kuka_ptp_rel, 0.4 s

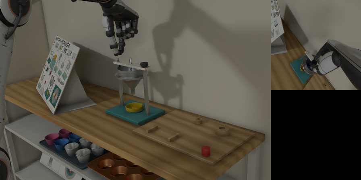R joints -44 22 69 -17 62 -17, 562 504 276, 1 -2 -100, 72 70 -1, 11, tips 22 43 177, 22 86 178, 10 64 90, -14 60 80, -31 60 72. Torso joints 490. Camera 171 -675 539, 33 88 -33, 92 -37 -8

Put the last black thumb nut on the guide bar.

PTP_REL {A1 0.20, A2 8.21, A3 -10.21, A4 3.42, A5 2.97, A6 -7.60}
GRIP(0.0)
